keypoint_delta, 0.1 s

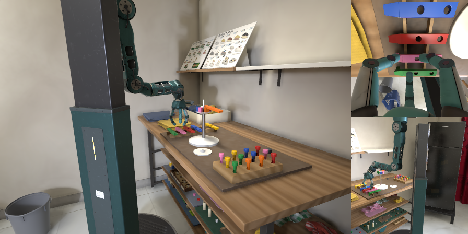R 16 310 1243, 0 100 0, -16 0 -99, 50, tips 0 -34 153, 29 17 152, -28 16 153. Base. Camera 401, -1 21 98, 100 3 0

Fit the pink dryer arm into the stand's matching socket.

R503520495497498505498502513i499500500m500500500 B500500500
